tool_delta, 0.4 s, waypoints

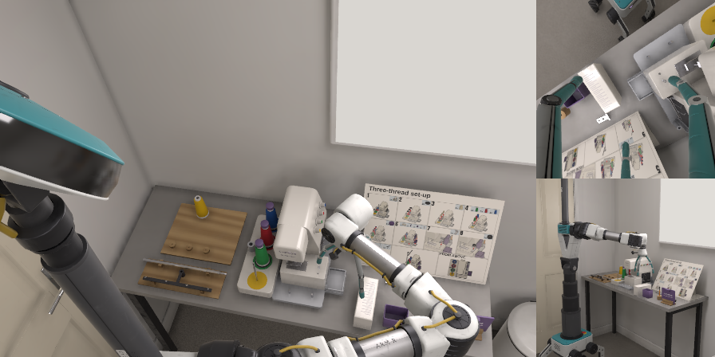R 131 1354 747, 0 100 0, -25 0 97, 175, tips 0 -97 200, 84 48 200, -83 48 200. Base. Camera 2281, -7 77 64, 100 9 0

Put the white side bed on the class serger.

R503458565500500500500t500501500i499499500m501500500 B500500500
